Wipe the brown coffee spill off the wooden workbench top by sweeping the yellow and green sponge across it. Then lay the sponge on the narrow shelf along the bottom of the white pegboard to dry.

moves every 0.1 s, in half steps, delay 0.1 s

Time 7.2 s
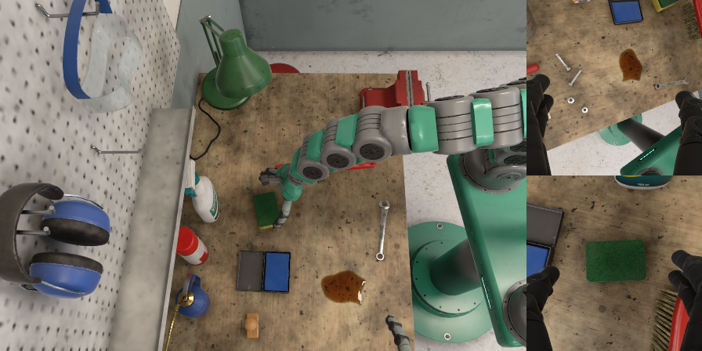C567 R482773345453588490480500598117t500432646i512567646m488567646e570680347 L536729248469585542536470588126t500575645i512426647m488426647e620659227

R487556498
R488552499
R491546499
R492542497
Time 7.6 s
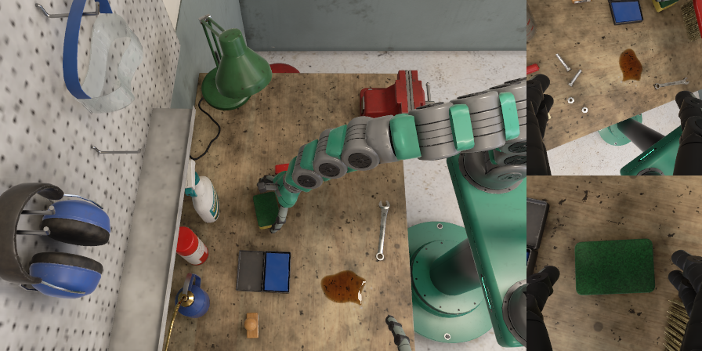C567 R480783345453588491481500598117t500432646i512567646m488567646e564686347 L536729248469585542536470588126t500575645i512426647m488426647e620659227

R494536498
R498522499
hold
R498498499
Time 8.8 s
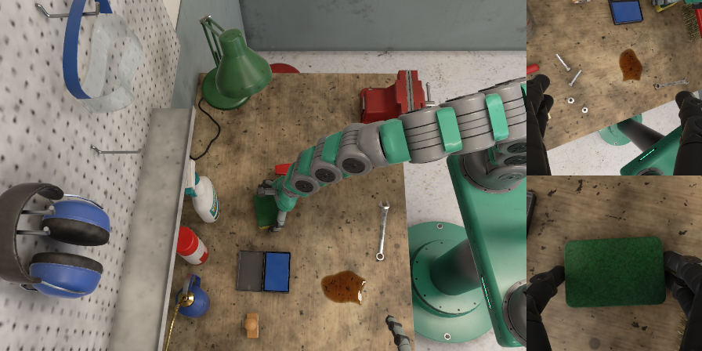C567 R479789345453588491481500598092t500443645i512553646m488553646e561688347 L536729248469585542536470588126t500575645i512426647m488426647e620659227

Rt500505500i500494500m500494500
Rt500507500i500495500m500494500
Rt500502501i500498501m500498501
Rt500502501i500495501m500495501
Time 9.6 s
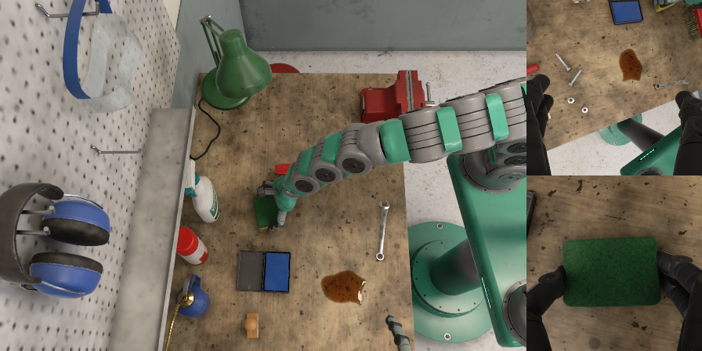C567 R479788345453588491481500598083t500446645i512547646m488547646e561688347 L536729248469585542536470588126t500575645i512426647m488426647e620659227

hold
Rt500505500m500495500
R502486497i500495500
R507460490m500495500
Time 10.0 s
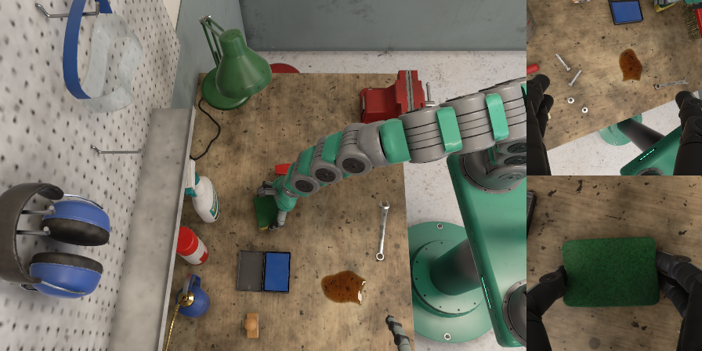C567 R479788344453588491481500598081t500447645i512545647m488545647e562688347 L536729248469585542536470588126t500575645i512426647m488426647e620659227

R518442474t500505501e544478467
R535438452i500495500m500495500
R551452433
R562474419501498498500t500505500
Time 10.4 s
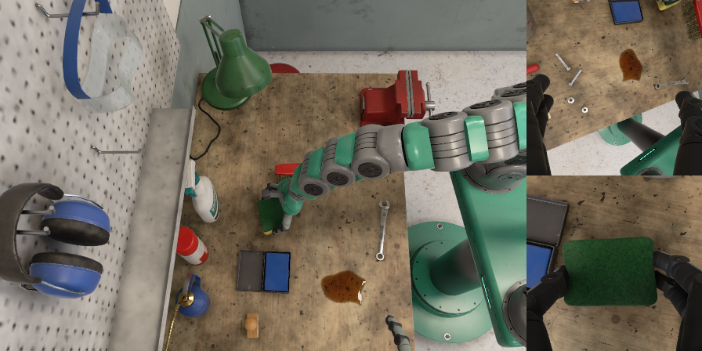C567 R486775335452587491481500598079t500448646i512544647m488544647e574683338 L536729248469585542536470588126t500575645i512426647m488426647e620659227

R565494411
R565500409t500505500
R565500409
R565504411
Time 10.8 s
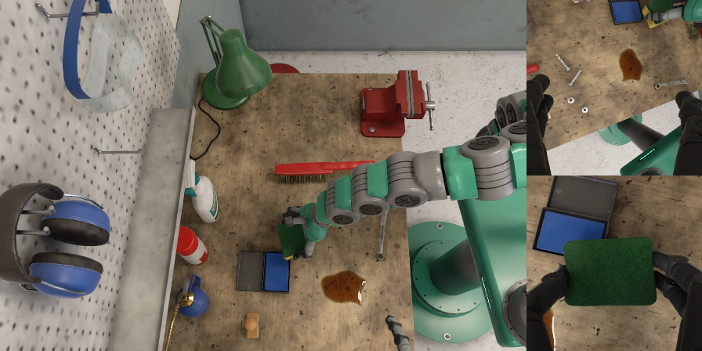C567 R498775319453588491480499598078t500449646i512543647m488544647e585684327 L536729248469585542536470588126t500575645i512426647m488426647e620659227

R562518416t500504500
R555536426498498499500i500497500
R544548443t500503500m500497500
R530550460
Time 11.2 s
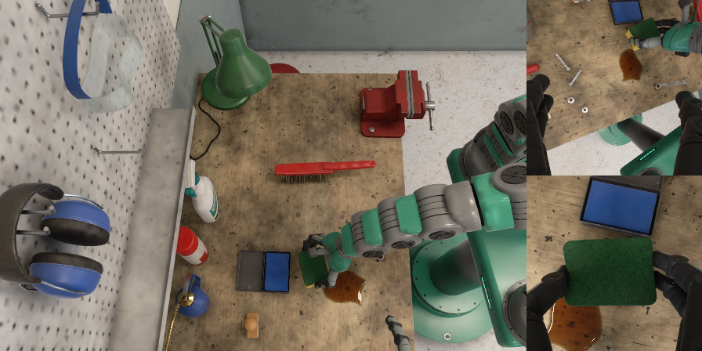C567 R511781301453588490480500598078t500449645i512543647m488544647e599690313 L536729248469585542536470588126t500575645i512426647m488426647e620659227

R516538477
R507518490t500503500i500498500
hold
hold
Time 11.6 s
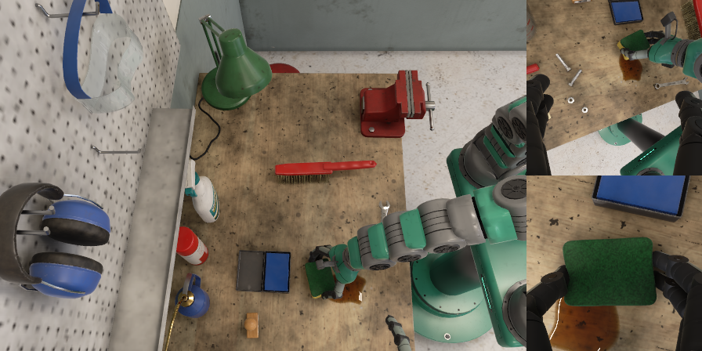C567 R513786298453588490480500598079t500448645i512543647m488544647e600693310 L536729248469585542536470588126t500575645i512426647m488426647e620659227

Ri500497500
R503502499
R509510497
R514514497
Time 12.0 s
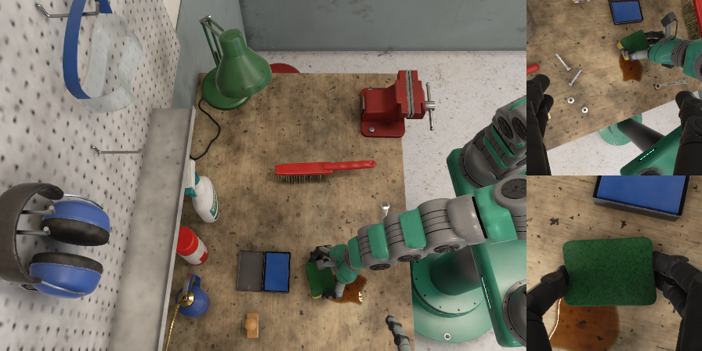C567 R514787297453588490479500598079t500448645i512543647m488544647e600693310 L536729248469585542536470588126t500575645i512426647m488426647e620659227

R514514497
R524510497
R545506494
R561502493t500505501i500496500m500496500e559504487
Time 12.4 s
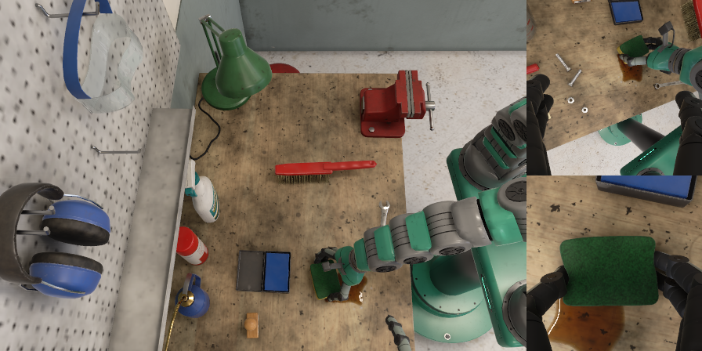C567 R520789297453588490480500598079t500448645i512544647m488544647e605693309 L536729248469585542536470588126t500575645i512426647m488426647e620659227

R564502491e567504487
R566502492
R567502490t500505500
R561502488
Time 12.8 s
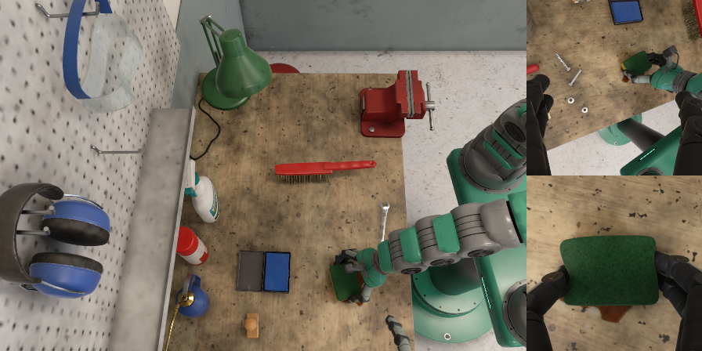C567 R533789295452587489479501598078t500448646i512544647m488544647e619693308 L536729248469585542536470588126t500575645i512426647m488426647e620659227

R553502493
R532502485
R501502470t500503500
R469502471i500497500m500496500
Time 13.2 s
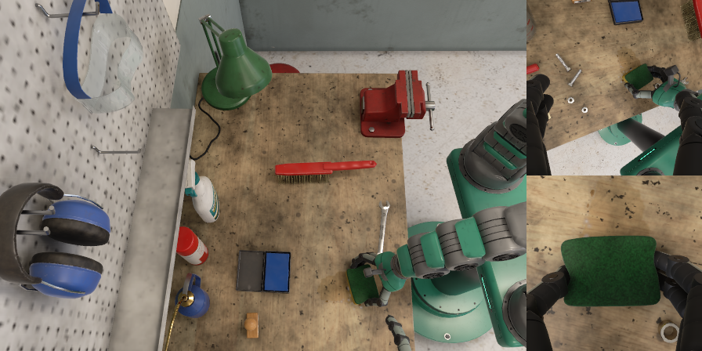C567 R540789291453588490479500598078t500449645i512544647m488545647e626695306 L536729248469585542536470588126t500575645i512426647m488426647e620659227

R442500489t500504500i500496500
R428500502
R426502510
R432502511
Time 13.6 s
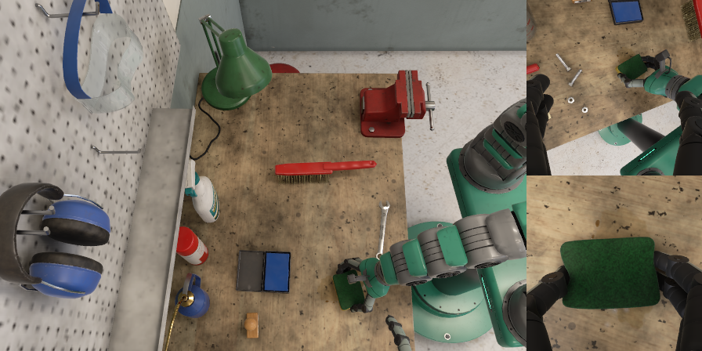C567 R529789290453588490480500598078t500449645i512544647m488544647e618696305 L536729248469585542536470588126t500575645i512426647m488426647e620659227

R438500509t500503500i500497500
R454502507m500497500
R478500504
R493500500m500498500
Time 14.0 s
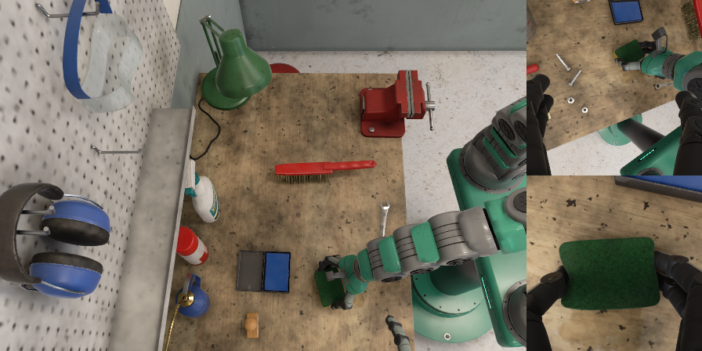C567 R518789292453588490480500598078t500448645i512543647m488543646e605696306 L536729248469585542536470588126t500575645i512426647m488426647e620659227

hold
Rt500503501
R496488502
R494462505501502503500
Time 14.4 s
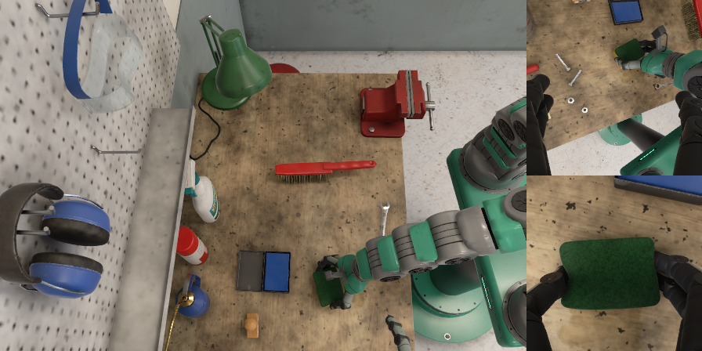C567 R518789292453588490479500598079t500447645i512544647m488544647e605695307 L536729248469585542536470588126t500575645i512426647m488426647e620659227

R488432514501504506500t500505500m500497500
R483408522500504507500t500506500i500496500m500496500
R474402531499504509500
R471402539500506507500
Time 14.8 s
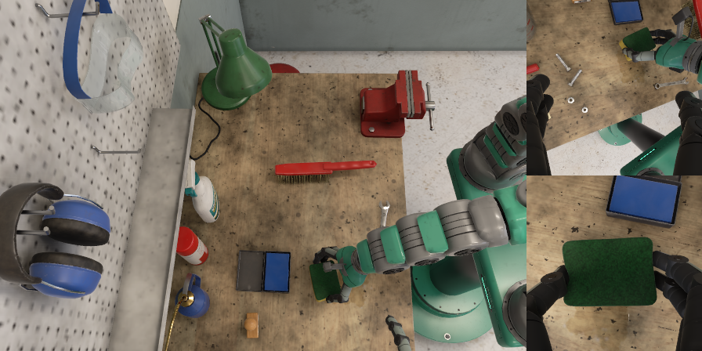C567 R514771296449585491482500598078t500448645i512543647m488544647e608688311 L536729248469585542536470588126t500575645i512426647m488426647e620659227

R465404544500506507500
R460410548499506509500t500504500i500497500m500497500
R457414553499506509500
R456416554500506510500t500503500i500498500e484468530
